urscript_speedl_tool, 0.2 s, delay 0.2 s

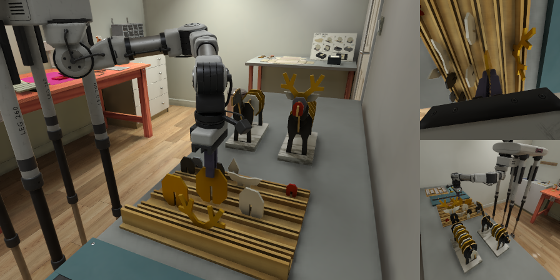R -4 349 589, 0 100 0, -37 0 -93, 4. Base. Camera 493, -1 41 91, 100 2 0

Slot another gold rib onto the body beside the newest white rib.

speedl(in_tool([-0.014, -0.192, -0.143, 0.00, 0.00, 0.00]), a=5)
rq_move(254)
set_base([0.000, 0.000, 0.00])
